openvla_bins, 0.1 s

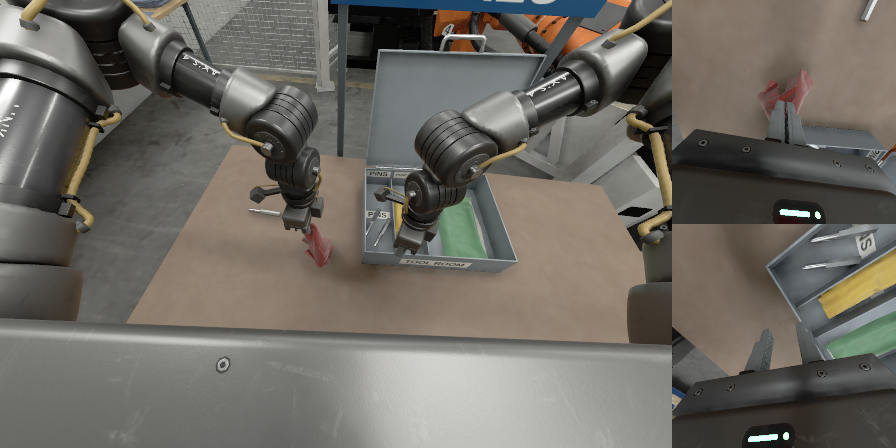R 160 52 557, -1 53 85, 41 -77 48, 33. L -73 9 569, 0 53 85, 19 -83 52, 2. Base. Head 2 58. Camera 1492, 0 -53 -85

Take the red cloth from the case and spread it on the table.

128 128 128 128 128 128 76 125 130 135 128 128 128 0 128 128 128 128 128
